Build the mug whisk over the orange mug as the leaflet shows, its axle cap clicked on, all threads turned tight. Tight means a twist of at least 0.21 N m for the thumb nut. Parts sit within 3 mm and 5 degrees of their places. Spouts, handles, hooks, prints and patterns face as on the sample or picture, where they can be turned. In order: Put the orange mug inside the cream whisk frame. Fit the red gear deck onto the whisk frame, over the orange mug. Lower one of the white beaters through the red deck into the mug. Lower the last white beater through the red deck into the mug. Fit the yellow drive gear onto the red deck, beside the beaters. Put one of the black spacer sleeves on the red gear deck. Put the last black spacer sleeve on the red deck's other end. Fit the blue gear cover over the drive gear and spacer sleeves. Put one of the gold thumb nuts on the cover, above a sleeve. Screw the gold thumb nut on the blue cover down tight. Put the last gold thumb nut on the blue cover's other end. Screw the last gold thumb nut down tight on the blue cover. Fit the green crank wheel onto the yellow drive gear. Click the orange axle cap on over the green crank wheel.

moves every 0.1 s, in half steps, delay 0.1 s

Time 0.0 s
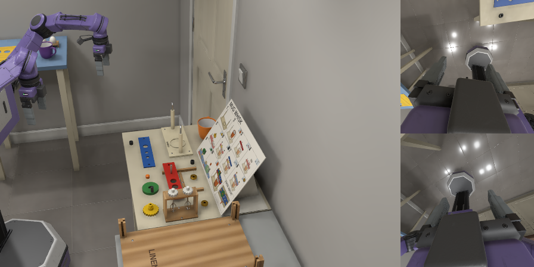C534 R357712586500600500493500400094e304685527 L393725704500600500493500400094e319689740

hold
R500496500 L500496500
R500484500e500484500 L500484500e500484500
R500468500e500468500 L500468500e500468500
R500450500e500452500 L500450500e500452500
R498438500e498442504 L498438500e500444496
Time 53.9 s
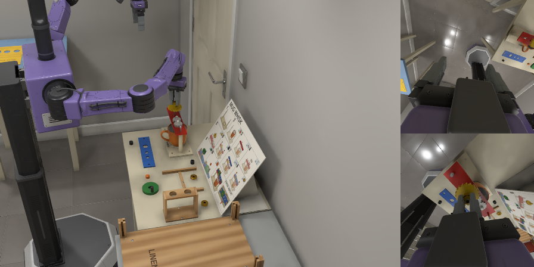C534 R475754682500600500597500476015e450700602 L427695764500600500536500407094e345658765

R500548500e501530498
R500542500
R500528500
hold
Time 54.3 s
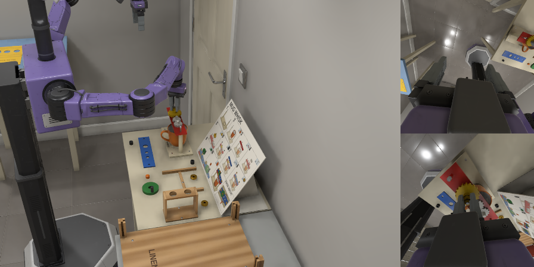C534 R475762682500600500597501476015e450705602 L427695764500600500536500407094e345659765

hold
hold
hold
R500500500500500500514
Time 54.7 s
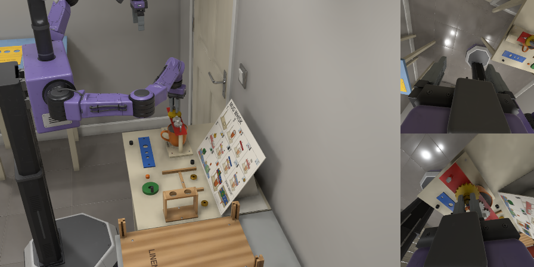C534 R475763682500600500597500476015e450706602 L427695764500600500536500407094e345659765

hold
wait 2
R500498500
R500488500
R496472498
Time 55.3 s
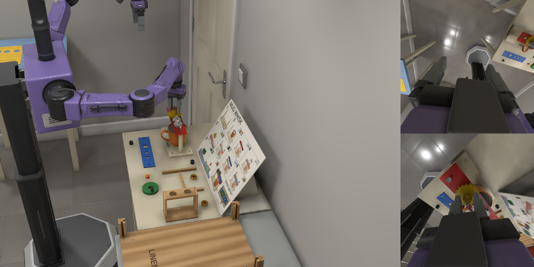C534 R475763682500600500597500476029e450706602 L427695764500600500536500407094e345659765

R485448495500496500500
R467432489500492500500e499466478
R433450478500482500500e500478461
R402486468500474500503e501498450
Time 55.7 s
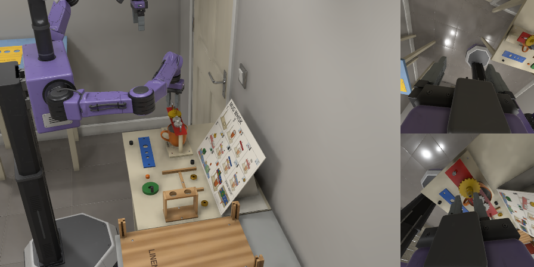C534 R472755681500600500598500479029e450702600 L427695764500600500536500407094e345659765

R384526460500468500500e500512443
R378548459499466502500e499520449
R378560459499466502500e499528460
R377562461497466501500e497530468
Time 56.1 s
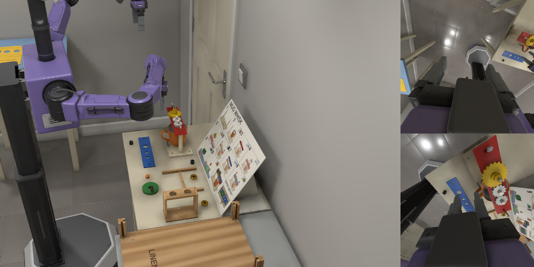C534 R453758675501600501600499497032e450702591 L427695764500600500536500407094e345659765

R379568462499466502500e496540474
R385572463499468502500e497542479
R402588468499472502500e496554485
R422604473499478502500e493564497
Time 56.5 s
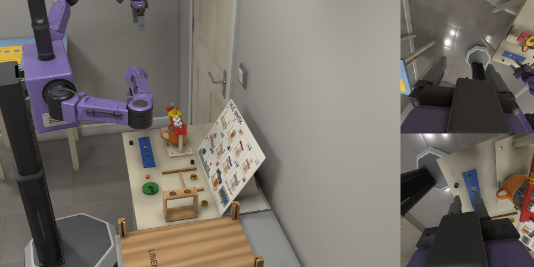C534 R433770669500600500599500516032e449708586 L427695764500600500536500407094e345658765

R450612484499486502500e491570500
R473610492e488568501
R490586498
R496562498
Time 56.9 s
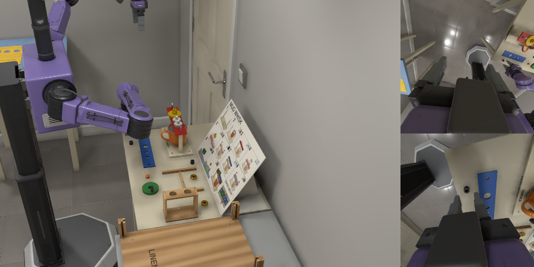C534 R425788666500600500597500524032e448719586 L427695764500600500536500407094e345659765

R500532500
hold
hold
hold
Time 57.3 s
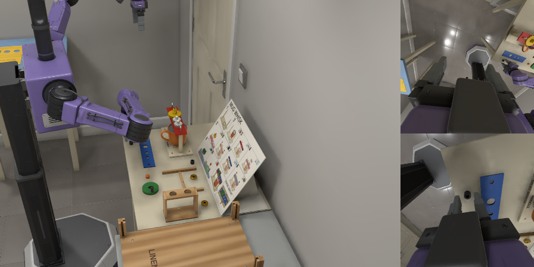C534 R425794666500600500597500524032e447723586 L427695764500600500536500407094e345659765

R500510500
R500522500
R498532499
R500532500
R500524500501498498500
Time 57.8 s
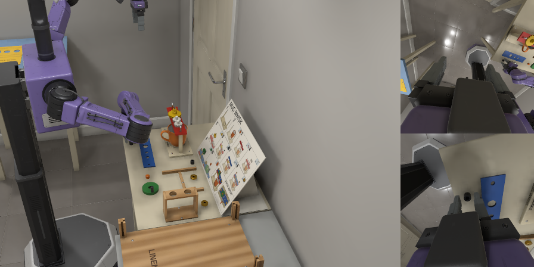C534 R425797666500600500597500524032e447725587 L427695764500600500536500407094e345659765

hold
hold
R498500499500500500474
hold
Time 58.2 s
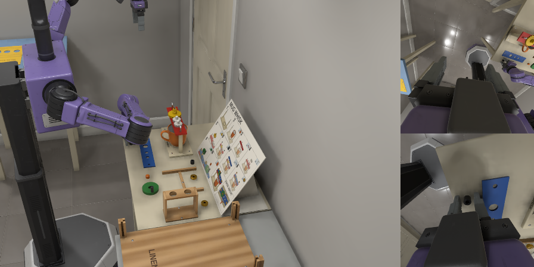C534 R425800666500600500597500525032e447726587 L427695764500600500536500407094e345659765

hold
hold
R500498500e497508497
R502488501
R502472501
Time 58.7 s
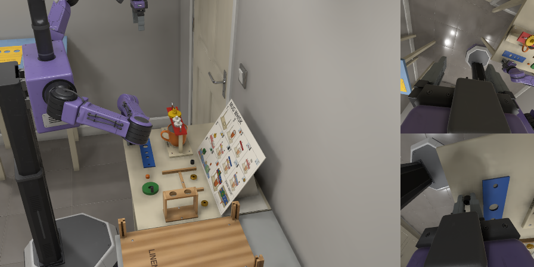C534 R425800666500600500597500525016e446726587 L427695764500600500536500407094e345659765

R507444503
R516418509e512454503
R536400523e514446508
R554396536e513444519
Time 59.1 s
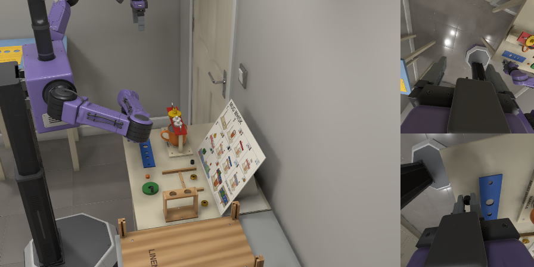C534 R426792666500600500597500525016e447722587 L427695764500600500536500407094e345659765

R576404550e512448532
R590414559e509454542
R598424565e507462547
R600428565e504468559
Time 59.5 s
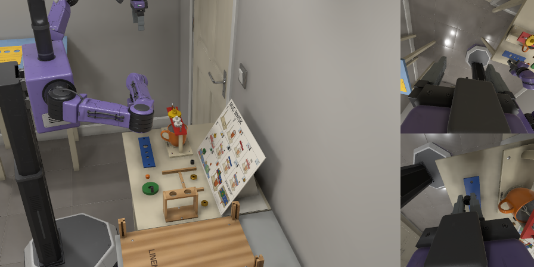C534 R437776674500600500597500525016e450713591 L427695764500600500536500407094e345659765

R602430566e501468560
R600432565e498470567
R598434565e494472570
R593438560e493478574
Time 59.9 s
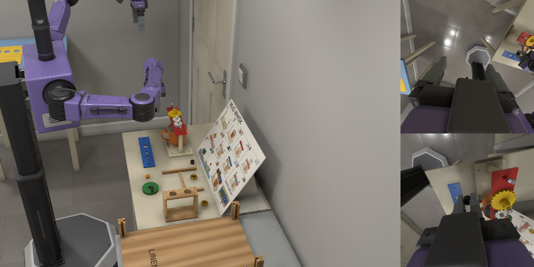C534 R454764685499600500597501525016e450708601 L427695764500600500536500407094e345659765

R581458553
R568480544
R544504529
R525520513
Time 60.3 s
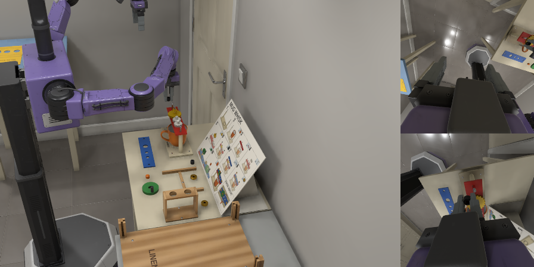C534 R468755694499600500597501525016e448705613 L427695764500600500536500407094e345659765

R509522504
hold
hold
hold
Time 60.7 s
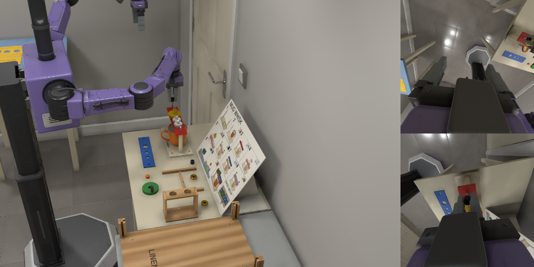C534 R472758696500600500597500525016e447706616 L427695764500600500536500407094e345659765

hold
R503508499
R505516498
R502516501
R496508505
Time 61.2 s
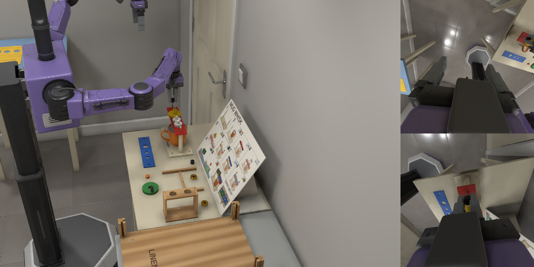C534 R472759696500600500597500525016e447706616 L427695764500600500536500407094e345659765

R493504501
R493504497
R501502494
R504502495
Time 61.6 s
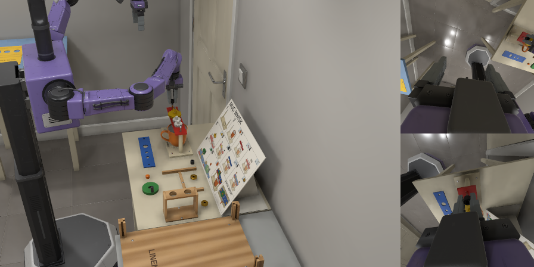C534 R471760696500600500597500525016e447707616 L427695764500600500536500407094e345659765

R503508497e499514502
R500516500e499516506
R500528500
R499536502
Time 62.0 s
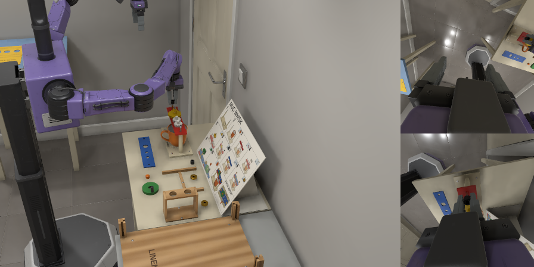C534 R472762696500600500597500525016e447708616 L427695764500600500536500407094e345658765

R500536500
R500530500
R498518499
hold
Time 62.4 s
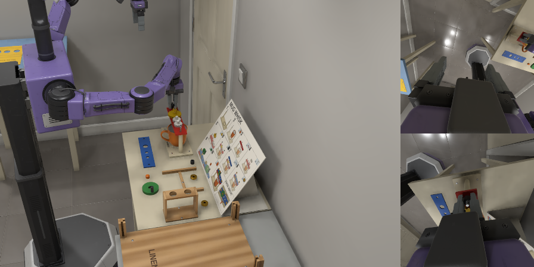C534 R472767696500600500597500525016e447711616 L427695764500600500536500407094e345659765

hold
R500500500
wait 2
R500500500500500500514
hold
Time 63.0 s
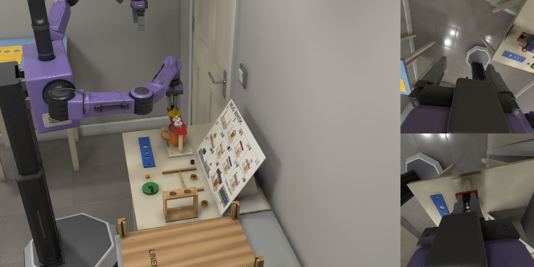C534 R472768696500600500597500525016e447711616 L427695764500600500536500407094e345659765

hold
hold
R500494500
R500482500
R501458498e502482496
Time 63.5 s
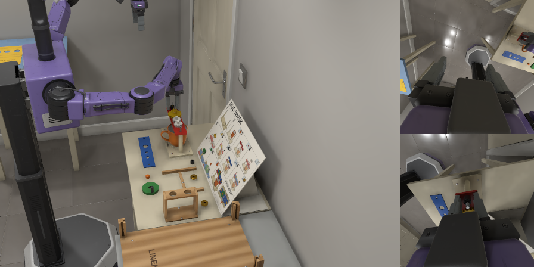C534 R472768696500600500597500525030e447711616 L427695764500600500536500407094e345659765

R502432495e503470497
R508412477e508462482
R517404453
R531422422
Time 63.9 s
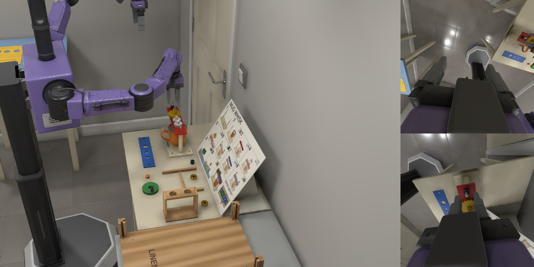C534 R472757694500600500597500525030e448707615 L427695764500600500536500407094e345659765

R540452397e514480412
R548486381e511500399
R551508374e506516395
R552518372499500502503e499518396
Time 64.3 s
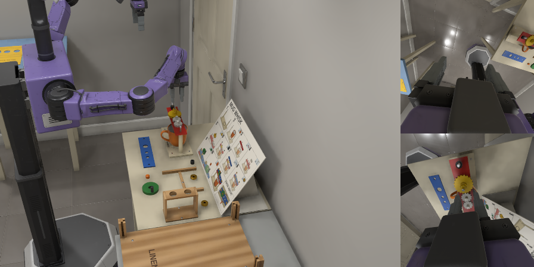C534 R479749678501600500597499525030e450702601 L427695764500600500536500407094e345659765

R551522374e493516400
R549522373e488516406
R549520373e484516414
R548528375e479518416
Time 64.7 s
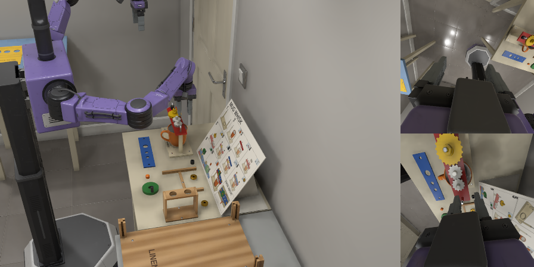C534 R488753656500600500597500525033e449705584 L427695764500600500536500407094e345659765

R548540381e480522429
R541564400e477532439
R530592426e482542459
R518616456e486550478
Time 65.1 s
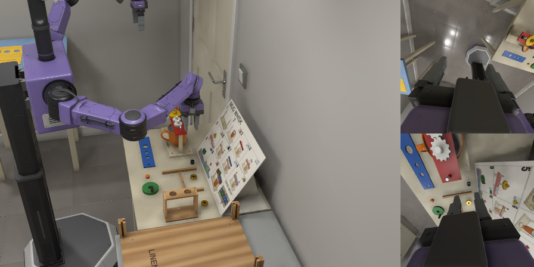C534 R496760637500600500597500525033e446709571 L427695764500600500536500407094e345659765

R508630477e490552493
R503628493e495548506
R501620498e495546511
R499600502e495540511
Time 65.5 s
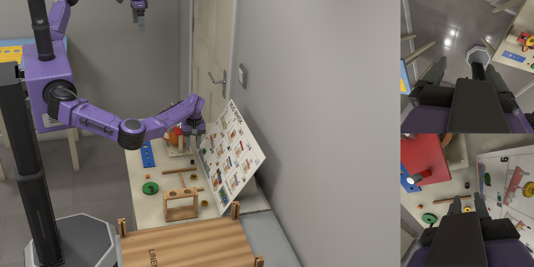C534 R497781633499600500597501525033e444717569 L427695764500600500536500407094e345659765

R498572499
R497544501
hold
R499506502
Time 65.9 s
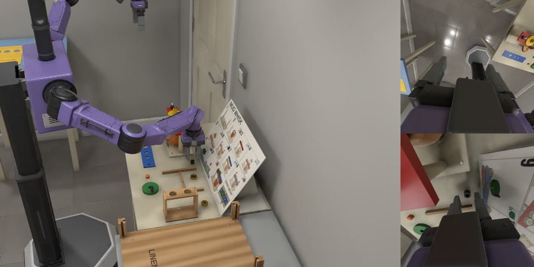C534 R497794633500600500597500525033e443723570 L427695764500600500536500407094e345659765

hold
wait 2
R500512500
R500524500
R500534500
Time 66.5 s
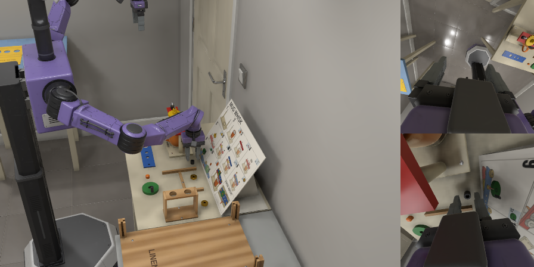C534 R497794633500600500597500525033e443723571 L427695764500600500536500407094e345659765

R500532500
R500524500
R500512500
hold
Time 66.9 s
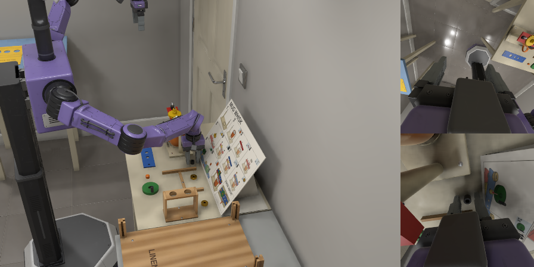C534 R497799633500600500597500525033e443725572 L427695764500600500536500407094e345659765

R500500500500500500473
hold
hold
hold
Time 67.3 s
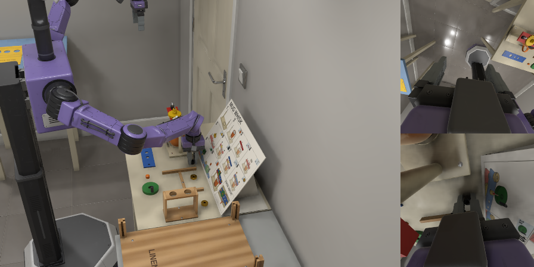C534 R497800633500600500597500525017e443725572 L427695764500600500536500407094e345659765

R500498500
R500488500
R500470500
R500442500e500482487
R498412499e501472483
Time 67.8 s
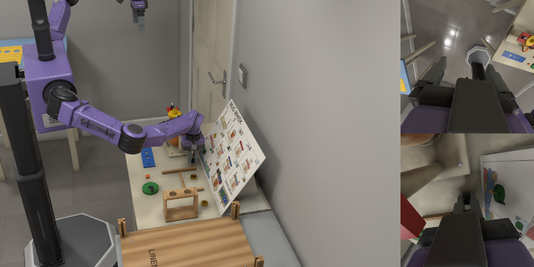C534 R497797633500600500597500525017e443724572 L427695764500600500536500407094e345659765

R496386505e501464483
R489372510
R478368525
R467372538
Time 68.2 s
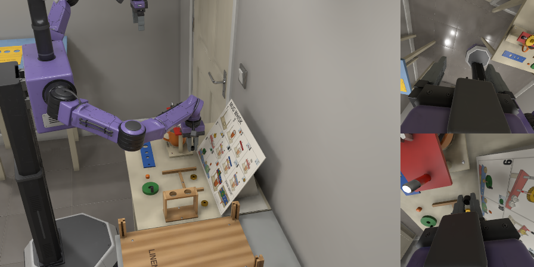C534 R496779634500600500597500525017e444719569 L427695764500600500536500407094e345659765

R454384552e511452514
R446398561e513458524
R445426563
R451456554
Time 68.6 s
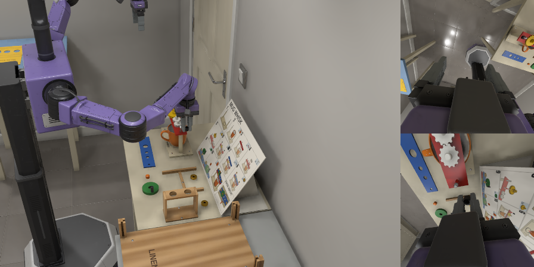C534 R489759643500600500597500525017e445710570 L427695764500600500536500407094e345659765

R467490538500500500500
R483514518
R495520506
hold
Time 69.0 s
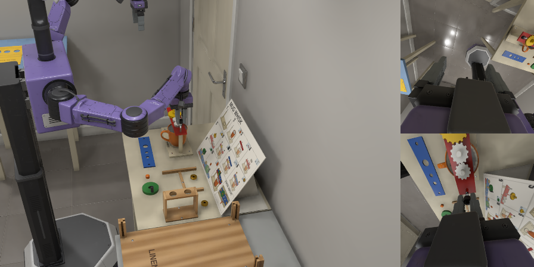C534 R483757649500600500597500525017e447707573 L427695764500600500536500407094e345659765

hold
hold
hold
R503508499
R504514500
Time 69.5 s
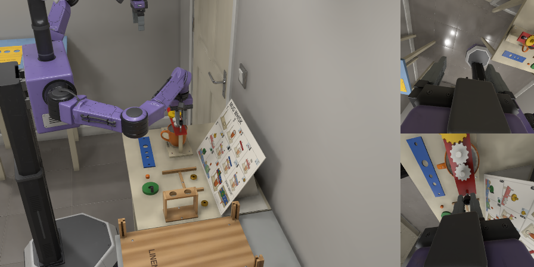C534 R483758649500600500597500525017e447708573 L427695764500600500536500407094e345659765

R502514501
R496508505
R493504501
R493504497
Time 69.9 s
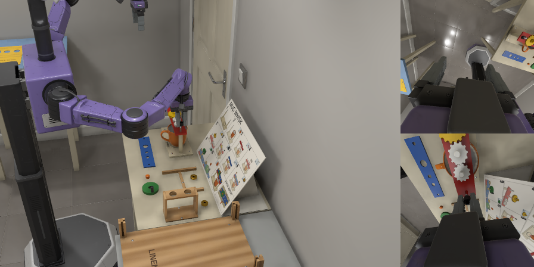C534 R484760649500600500597500524017e447709574 L427695764500600500536500407094e345659765

R501500494
R506502496
R505508498e499512502
R500516500
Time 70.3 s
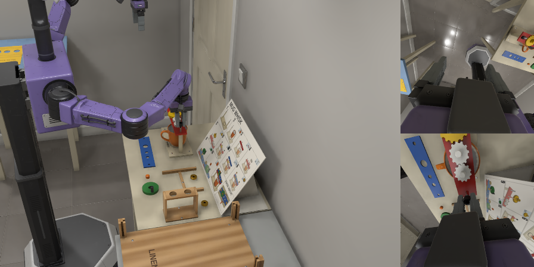C534 R483761649500600500597500525017e446709573 L427695764500600500536500407094e345659765

R500528500
R500538500
R500538500
R500530500
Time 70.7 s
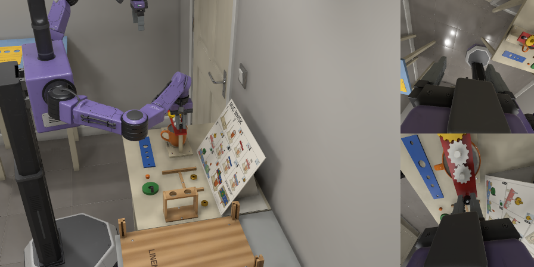C534 R484764649500600500597500525017e446711573 L427695764500600500536500407094e345658765

R500518500
hold
hold
hold
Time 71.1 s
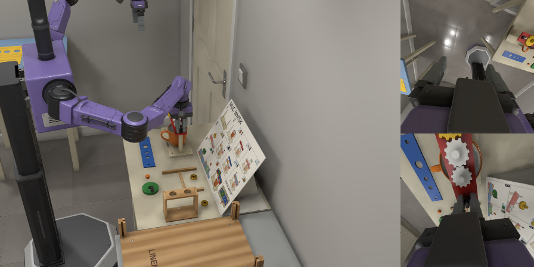C534 R484768649500600500597500525017e446713574 L427695764500600500536500407094e345658765

R500500500500500500514
hold
hold
hold
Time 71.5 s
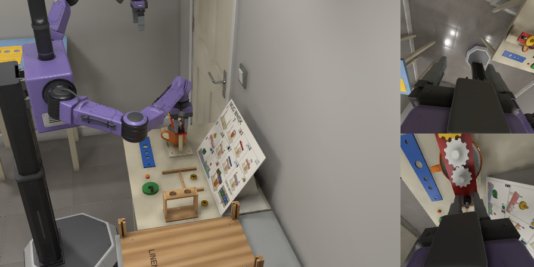C534 R484769649500600500597500524031e446713574 L427695764500600500536500407094e345658765

R498498499
R498488499
R498474499
R497450501e501482498
R491428500500500500509e503470499
R463424503e500464491
